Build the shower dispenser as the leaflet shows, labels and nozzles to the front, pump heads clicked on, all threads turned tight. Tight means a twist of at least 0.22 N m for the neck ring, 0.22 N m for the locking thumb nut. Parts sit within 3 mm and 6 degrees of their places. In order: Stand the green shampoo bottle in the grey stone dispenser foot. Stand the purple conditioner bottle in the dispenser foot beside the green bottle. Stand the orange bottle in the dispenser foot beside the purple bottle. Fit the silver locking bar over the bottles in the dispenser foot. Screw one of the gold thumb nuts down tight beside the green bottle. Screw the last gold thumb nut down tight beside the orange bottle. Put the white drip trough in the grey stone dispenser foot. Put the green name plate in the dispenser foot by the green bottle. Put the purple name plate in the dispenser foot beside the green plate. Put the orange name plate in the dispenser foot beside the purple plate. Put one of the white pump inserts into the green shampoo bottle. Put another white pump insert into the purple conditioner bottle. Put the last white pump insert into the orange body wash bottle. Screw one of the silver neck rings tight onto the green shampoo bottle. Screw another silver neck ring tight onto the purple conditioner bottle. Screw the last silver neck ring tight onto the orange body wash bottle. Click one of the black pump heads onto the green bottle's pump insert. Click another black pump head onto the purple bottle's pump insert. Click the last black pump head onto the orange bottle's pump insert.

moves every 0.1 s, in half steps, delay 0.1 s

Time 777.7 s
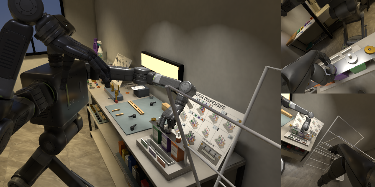C522 R461548386500600500597500525096t515488623i521606624m504606625r487607622l472604602e409565352 L532643482500600500584500555039t516480624i524427625m507426625r490457556l478458551e498591543

L498498504500482500500r500501504l500501503
L498498504500458498500i499499500r500503504l501503504e497500554
L500500504500432498500r500501505l501501505
L500498504500412500500r500500504
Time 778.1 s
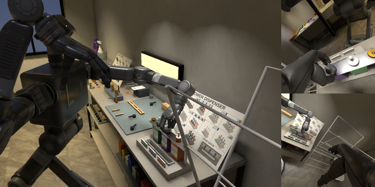C522 R461548386500600500597500525096t515488623i521606624m504606625r487607622l472604602e410565352 L532644482501600501571499571040t516481624i524426625m507426625r490459560l478461555e497591553

L498498504498400500500r500500504l500500503e477494601
L498496504498396500500t499500500r500500502
L498496502498404500500r500500502l500500502
L498496500496416498500r500500502
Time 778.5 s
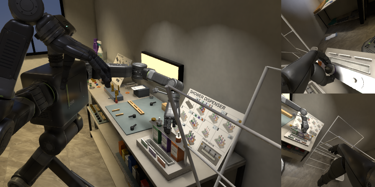C522 R461548386500600500597500525096t515488623i521606624m504606625r487607622l472604602e410565352 L532644483500600501507499600040t515481624i523426625m507426625r490459564l478461558e493588571

L498496500498424498500
L496498502498426500500
L496498502498428500500
L498498502500426500500
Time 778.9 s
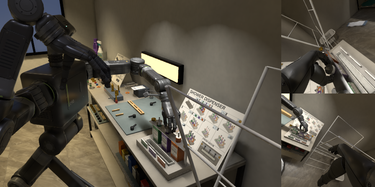C522 R461548386500600500597500525096t515488623i521606624m504606625r487607622l472604602e410565352 L532644483500600500453500588040t515481624i523426625m507426625r490459566l478461560e491584576

L500498502500420500500
L500498500500414500500
L500498500500408500500
L500498500500402498500
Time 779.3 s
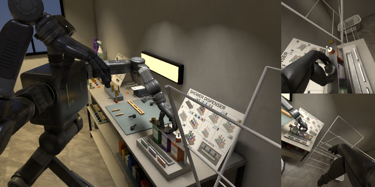C522 R461548386500600500597500525096t515488623i521606624m504606625r487607622l472604602e410565352 L532644483500600500412500547040t515481624i523426625m507426625r490459566l478461560e493585570

L500498502500396498500e524514421
L498498502500396500500t500498500i500501500m500502500
L498498502502424500500t500495500i500505500m500505500e515506429
L498500502502456500500t500495500
